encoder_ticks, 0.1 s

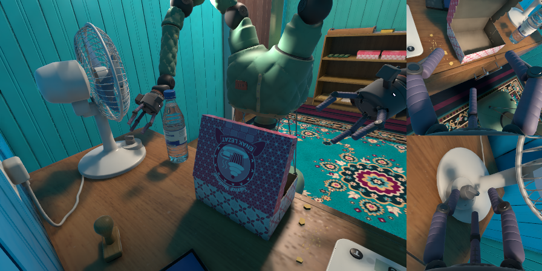R joints 16 31 70 53 151 34 -99, 679 -175 89, 85 22 -48, 47 13 87, 54. L joints 55 27 26 94 75 52 72, 487 424 179, 72 -49 -49, -6 -74 67, 102. Torso joints 208. Camera 983 514 401, -61 -64 -46, -70 71 -7
2232,2404,2847,2647,3761,2439,926,54,2669,2355,2341,3113,2904,2639,2865,102,208

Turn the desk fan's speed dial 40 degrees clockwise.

2253,2278,2908,2751,3756,2472,911,88,2669,2355,2341,3112,2904,2638,2865,102,208
